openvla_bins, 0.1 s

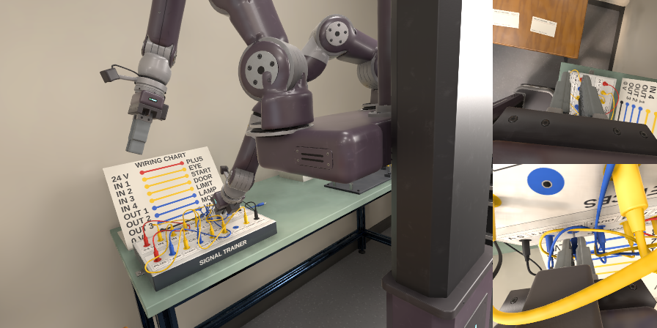R -92 163 914, -35 54 76, -82 22 -53, 10. L -250 -36 588, -24 97 -3, -57 -11 81, 18. Base. Camera 1240, -12 -97 -22

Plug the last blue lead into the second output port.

129 130 129 128 128 128 1 128 128 128 128 128 128 48 128 128 128
